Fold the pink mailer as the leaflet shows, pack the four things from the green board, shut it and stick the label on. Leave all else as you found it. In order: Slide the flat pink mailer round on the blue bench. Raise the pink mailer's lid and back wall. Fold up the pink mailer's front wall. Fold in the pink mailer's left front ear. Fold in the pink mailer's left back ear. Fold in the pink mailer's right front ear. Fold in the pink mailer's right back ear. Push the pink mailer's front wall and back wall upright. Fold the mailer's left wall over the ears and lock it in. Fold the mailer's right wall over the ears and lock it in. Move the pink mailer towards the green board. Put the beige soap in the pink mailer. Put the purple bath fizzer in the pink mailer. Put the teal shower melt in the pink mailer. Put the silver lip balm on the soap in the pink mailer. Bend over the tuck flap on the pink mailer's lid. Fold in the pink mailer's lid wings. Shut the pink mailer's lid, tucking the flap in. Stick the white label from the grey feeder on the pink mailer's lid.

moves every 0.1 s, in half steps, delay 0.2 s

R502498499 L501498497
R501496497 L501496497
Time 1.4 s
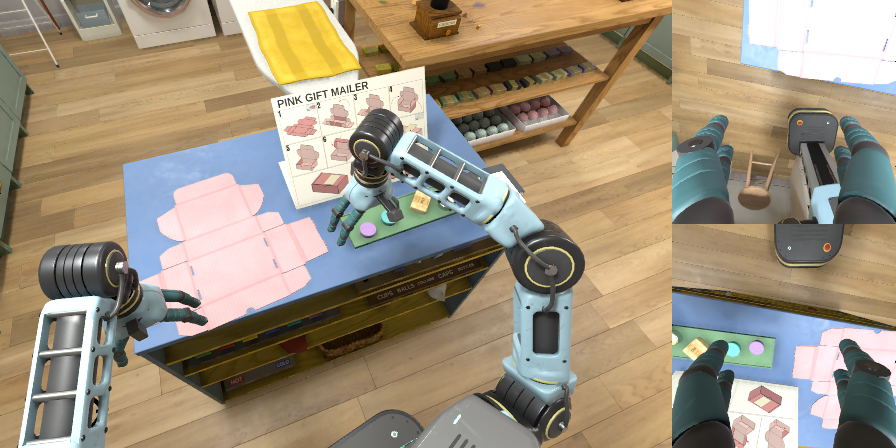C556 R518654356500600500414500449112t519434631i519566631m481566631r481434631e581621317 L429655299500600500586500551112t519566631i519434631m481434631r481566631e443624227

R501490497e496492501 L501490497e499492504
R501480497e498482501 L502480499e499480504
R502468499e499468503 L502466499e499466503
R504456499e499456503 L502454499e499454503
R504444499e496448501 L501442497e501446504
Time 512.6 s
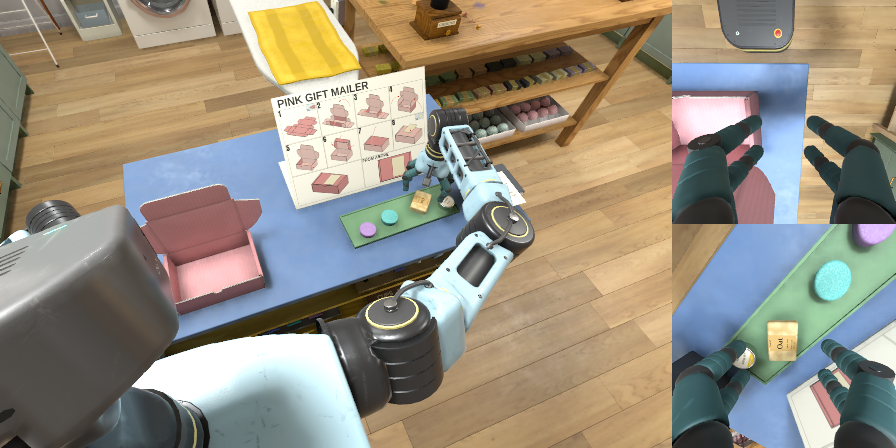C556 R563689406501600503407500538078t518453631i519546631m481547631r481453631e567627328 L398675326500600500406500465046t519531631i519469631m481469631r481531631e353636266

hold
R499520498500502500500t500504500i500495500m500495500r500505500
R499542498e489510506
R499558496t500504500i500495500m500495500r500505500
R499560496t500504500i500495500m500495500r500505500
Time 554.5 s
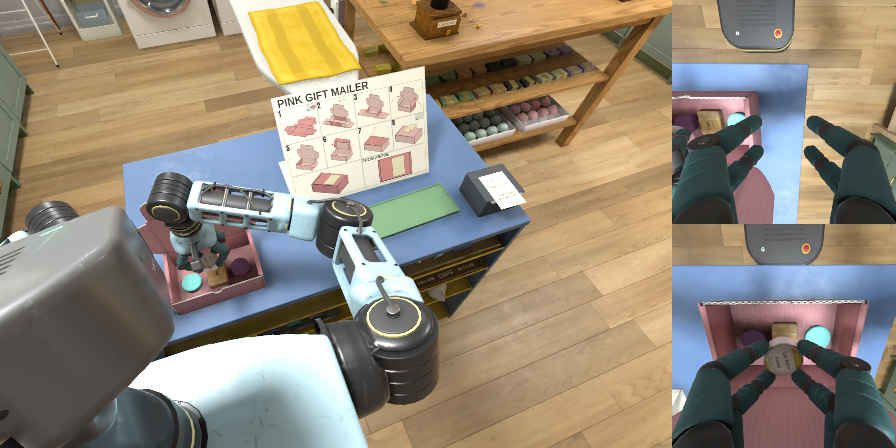C556 R432683348500600500406500465027t519478630i519521631m481516631r481482631e507640340 L398675326500600500406500465046t519531631i519469631m481469631r481531631e353636266

R499560509
R501578508
R501582504
R503568501t499507498i501488496m501491497r501511496
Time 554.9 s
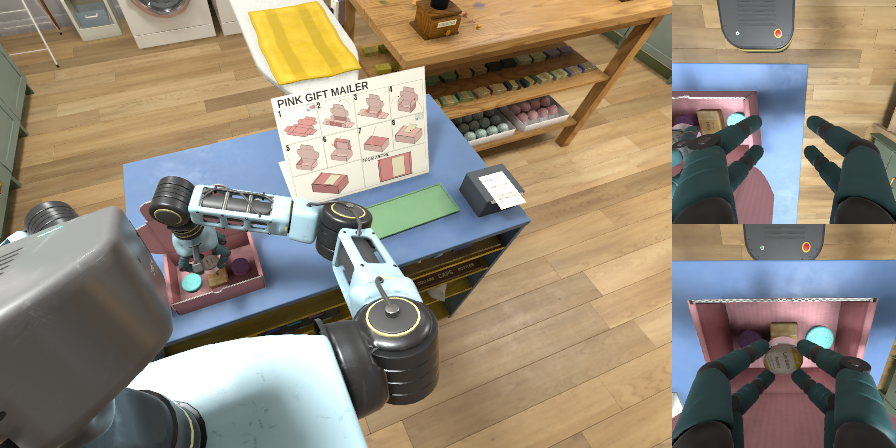C556 R432690349500600500406501465027t519477631i519521631m481516631r481482631e507642339 L398675326500600500406500465046t519531631i519469631m481469631r481531631e353636266

R502552499t499509497i501487495m501489496r501513495
R502532499i501486495m501488496r501513495
Rt500507498i501488496m501491497r501511496
Rt500505498i501490497m501493497r501508497
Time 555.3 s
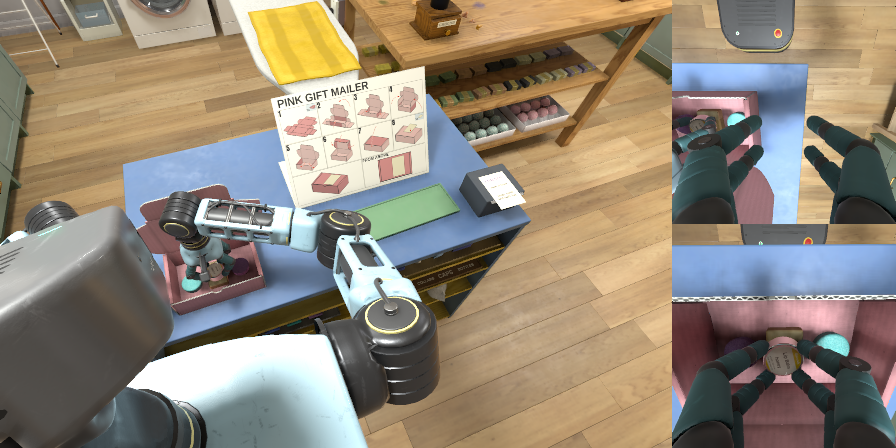C556 R432698349500600500406500465027t518478630i519521631m481516631r481483631e507645337 L398675326500600500406500465046t519531631i519469631m481469631r481531631e353636266

Rt500507498i501489496m501492497r501509497
Rt500508498i501488496m501490497r501511496
Rt500509498i501486496m501489497r501513496
Ri501486496m501490497r501513496
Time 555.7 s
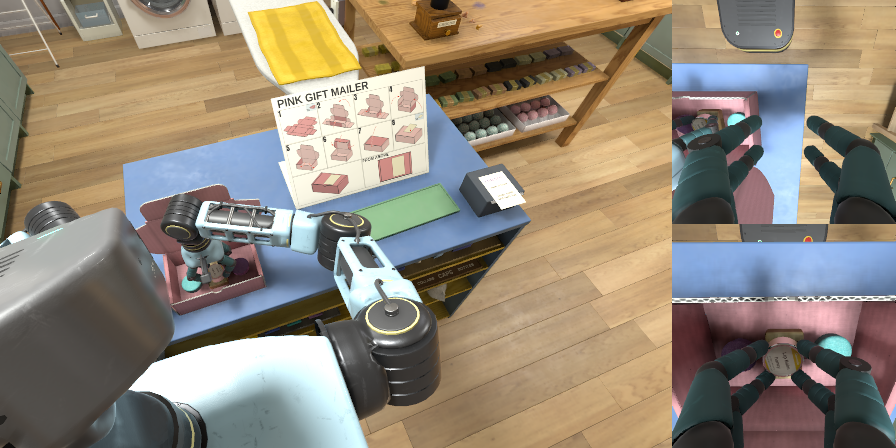C556 R432699349500600501406500465027t519477630i519521630m481516630r481482631e507645337 L398675326500600500406500465046t519531631i519469631m481469631r481531631e353636266

Ri501486496m501490497r501513496
Rt499509497i501486495m501490496r501513495
Ri501486495m501490496r501512495
Rt500505499i501493498m501495499r501506498 L507488502508512498500
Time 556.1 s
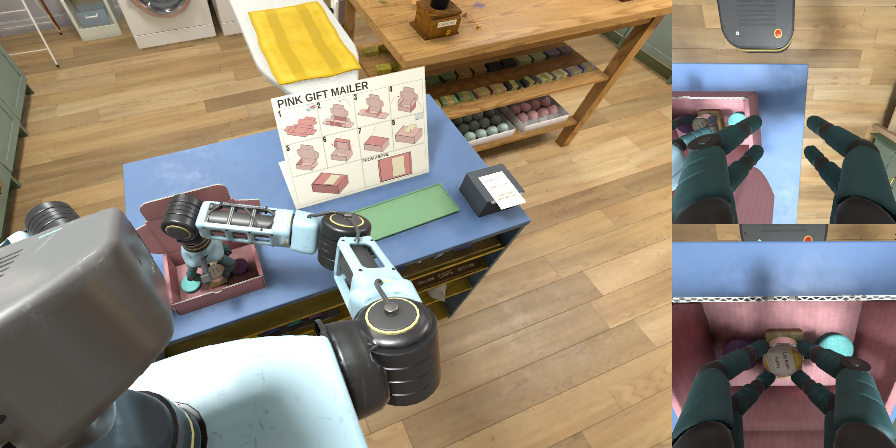C556 R431699349500600501406500465027t519478630i519521630m481515630r481483630e507645337 L398675326500600500406500465046t519531631i519469631m481469631r481531631e353636266

Rt501500500i500500501m500500501r500500501 L515470508518532492500
R502502499t500498500i500502500m500502500r500498500 L523454511531552486500
R502500499t500496500i500504500m500504500r500496500 L528444516538564481500
R502498499t500491500i500509500m500514500r500488500 L531440517542570480500
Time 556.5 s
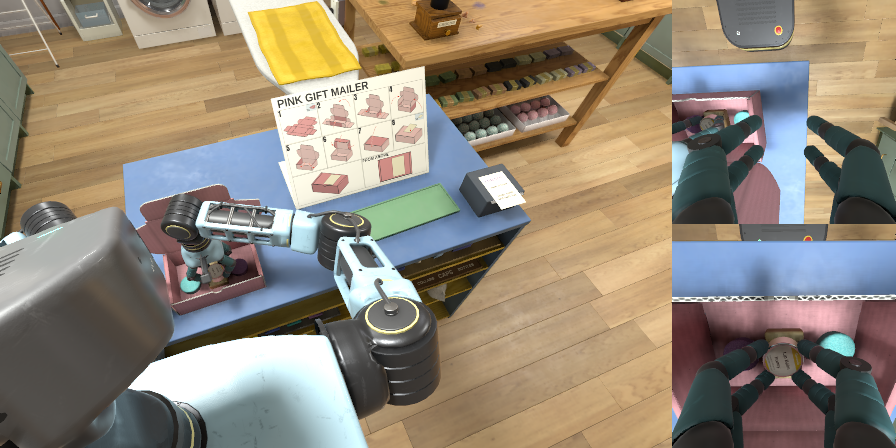C556 R431699349500600501406500465030t519476631i519522631m481516631r481481631e507645337 L399672327504600507403505477046t519531631i519469631m481469631r481531631e352635264

Rt500490500i500511500m500517500r500486500 L532436519544572479500
R502490499t500496500i500508500m500514500r500490500 L528434522546574479500
R503482497i500503500m500506500r500496500 L521434527546574479500e482484464
R503464495m500501500e501484510 L511436534546574479500
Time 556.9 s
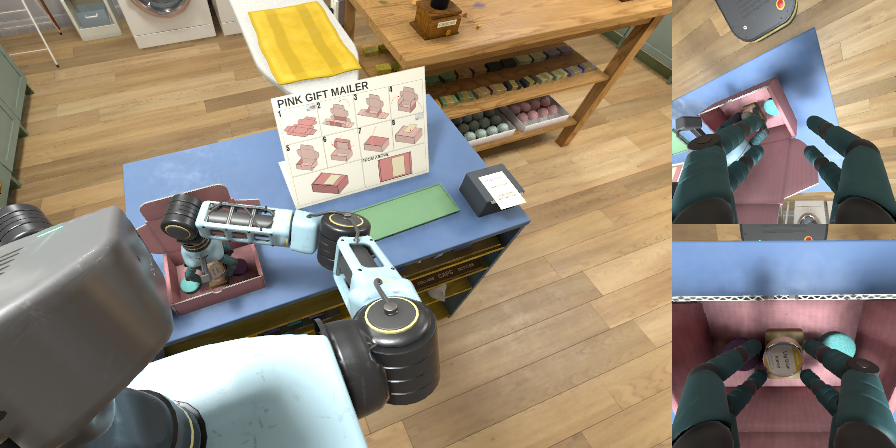C556 R431699349500600500406500465046t519468631i519530631m481529631r481471631e507645337 L403664330518596523402516512046t519531631i519469631m481469631r481531631e349633260

R506440492 L501440542544572479500
R514420491501496502500 L491442549544570479500
R528406495502488508500 L479444557542568480500
R552408504505474515500 L469444565544566479500
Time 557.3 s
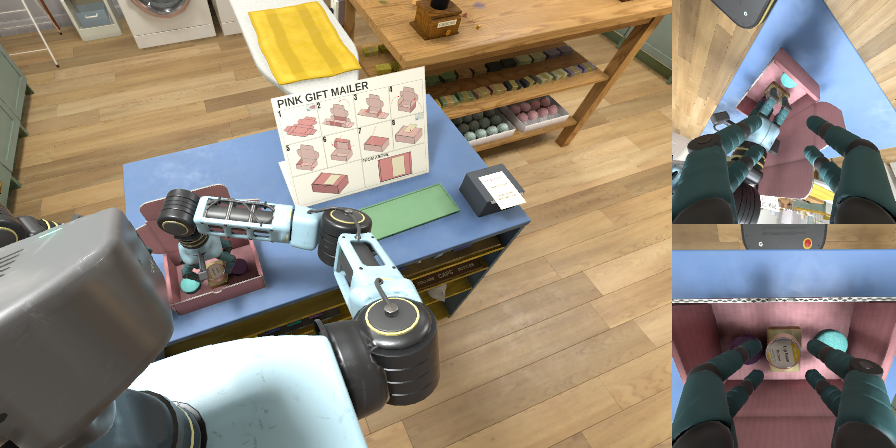C556 R432692348500600501407500464047t519469631i519531631m481532631r481469631e508643339 L405653337542584533420518557046t519531631i519469631m481469631r481531631e347631255

R579416516510458524500 L464444571544568479500
R600428528512444532500 L469452573542564482500
R614436534516436537500 L484470573537558484500
R620440539517434539500 L497486560528542489500
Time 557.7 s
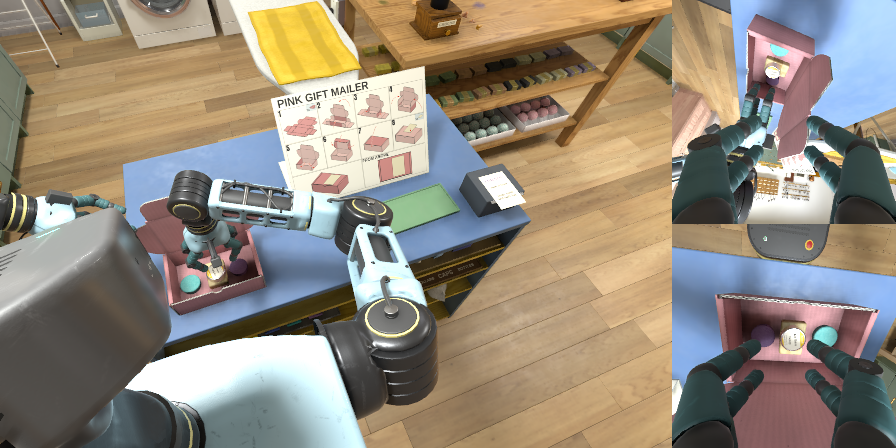C556 R441679350489599504415492448046t519469631i519531631m481532631r481469631e522639342 L400645347563571531447510584046t519531631i519469631m481469631r481531631e350633261

R622440538518432541500 L504496539517526494500
R614444538519434538500
R601448538518436536500 L503500503504504501500
R581456541518438536500 L501500497
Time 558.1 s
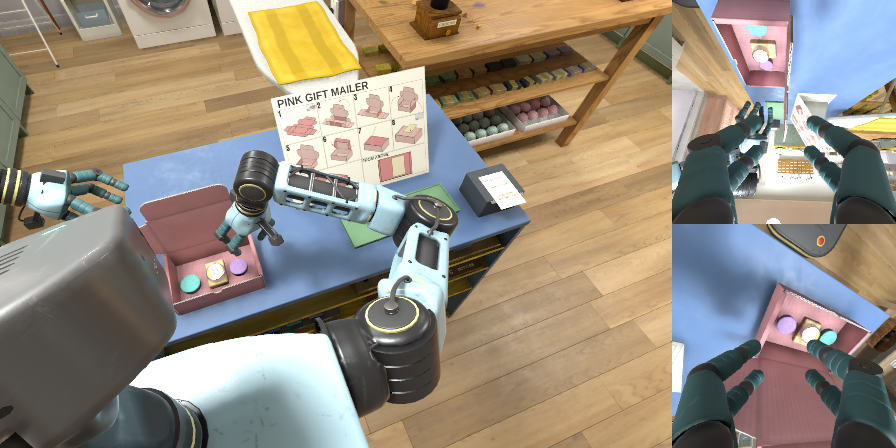C556 R458670357466594504441482421046t519469631i519531631m481532631r481469631e549635337 L400643355572564526464502593046t519531631i519469631m481469631r481531631e354634269

R560464550517436539500
R541472560518432541500
R523476570519426544500
R510482575522424548500
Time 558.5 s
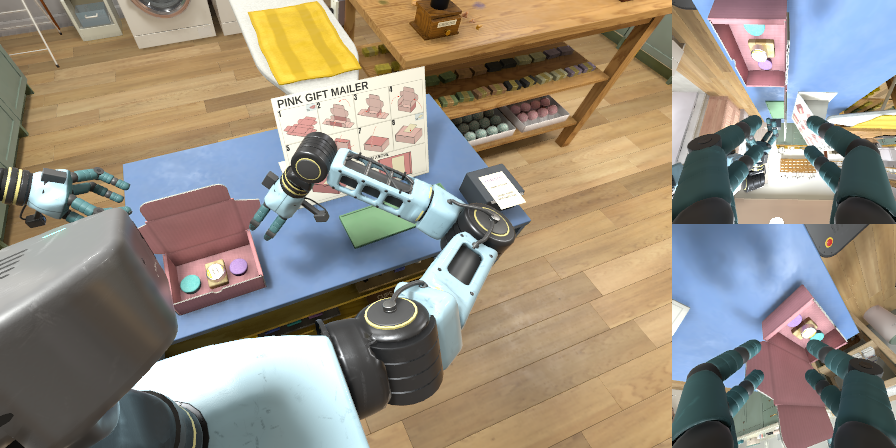C556 R468664362450586499470481407046t519469631i519531631m481532631r481469631e562631330 L400643355572564526465501594046t519531631i519469631m481469631r481531631e354634269

R502486575522424548500
R489494569521432544500
R474506557518444536500
R471514539513460527500
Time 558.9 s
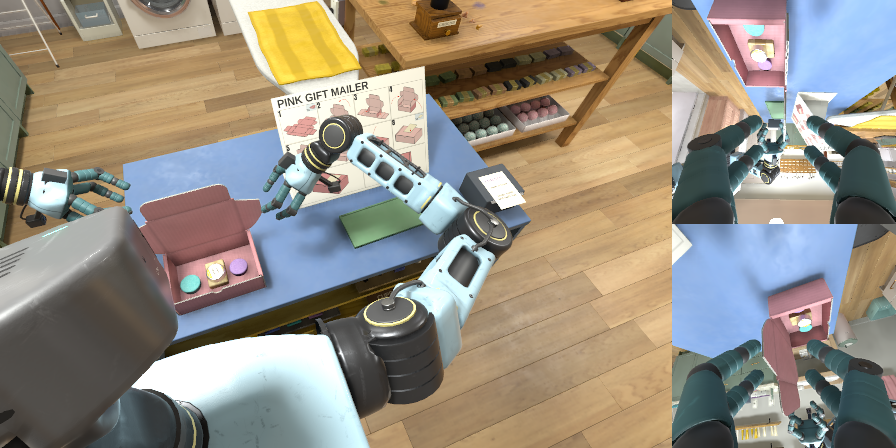C556 R470661374434573483513488401046t519469631i519531631m481532631r481469631e561633330 L400643355572564527464501593046t519531631i519469631m481469631r481531631e354634269

R477514520509476516500
hold
R496502499
hold
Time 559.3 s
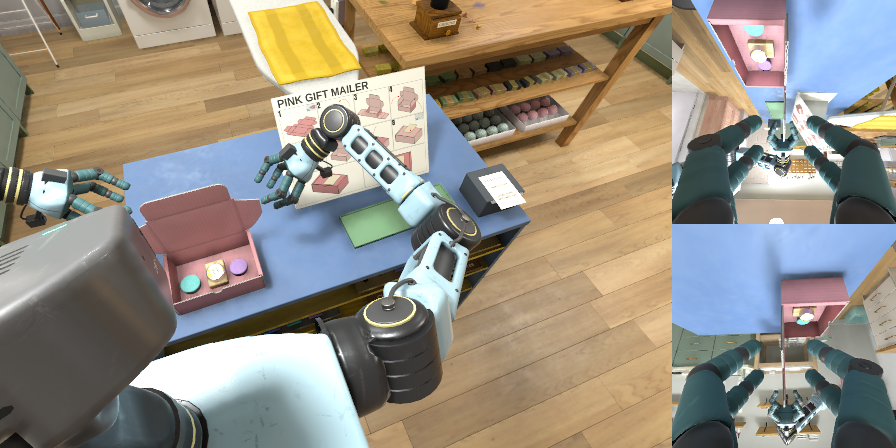C556 R466662380429564472535498406046t519469631i519531631m481532631r481469631e552638334 L400643355572564526464501593046t519531631i519469631m481469631r481531631e354634269

hold
hold
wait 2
R499498496
hold
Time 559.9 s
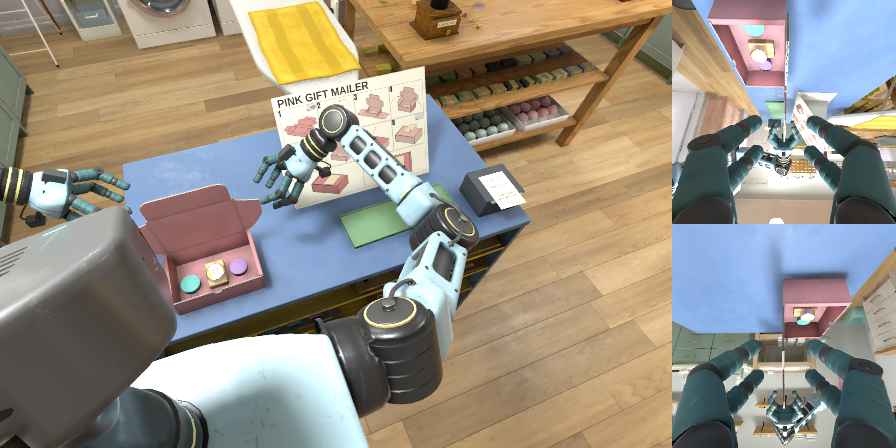C556 R465663380429564472535499406046t519469631i519531631m481532631r481469631e551638335 L400643355572564526465501593046t519531631i519469631m481469631r481531631e354634269

hold
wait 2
R489510491t500504500i500495500m500495500r500504500e493498504 L513510502t500495500i500506500m500505500r500495500
R477522487 L525522506
R465532482t500504500r500504500 L537532511t500495500m500505500r500495500
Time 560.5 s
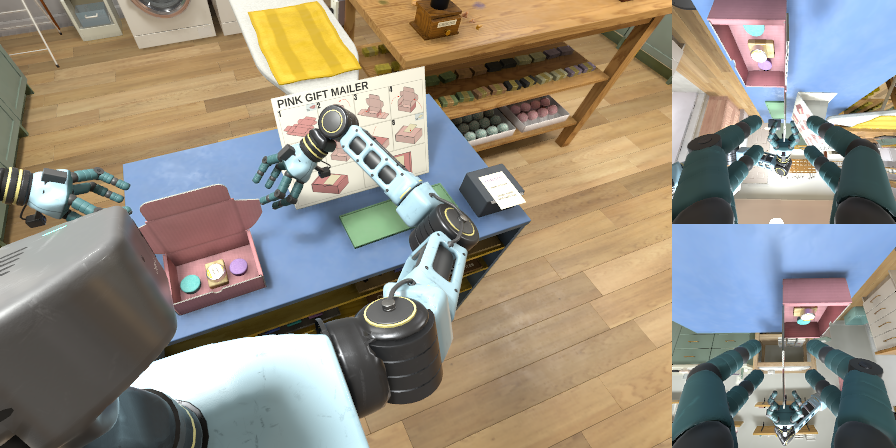C556 R465663380429564472535499406046t519469631i519531631m481532631r481469631e551638335 L400643355572564526465501593046t519531631i519469631m481469631r481531631e354634269

R460536480t500504500i500496500m500496500r500504500 L542536512t500495500i500506500m500505500r500495500
R458536480t500504500i500496500m500496500r500504500 L542536513t500495500i500506500m500505500r500495500
R460536480t500504500i500496500m500496500r500504500 L542534512t500495500i500506500m500505500r500495500
R472526484499500498500t500504500i500496500m500496500r500504500 L532526506t500495500i500506500m500505500r500495500
